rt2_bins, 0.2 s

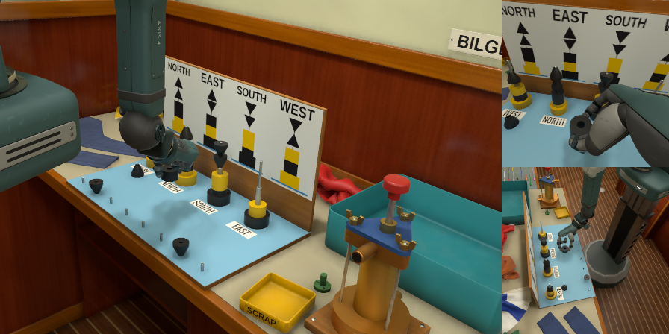R 579 82 926, 31 49 -82, 84 -54 0, 19, tips 15 21 124, 16 68 125, 7 44 65. Camera -267 -483 1400, 83 37 -41, 43 -90 6

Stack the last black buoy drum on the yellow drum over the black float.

0 128 95 145 128 128 112 243 128 128 128 128 128 128 128 128 128
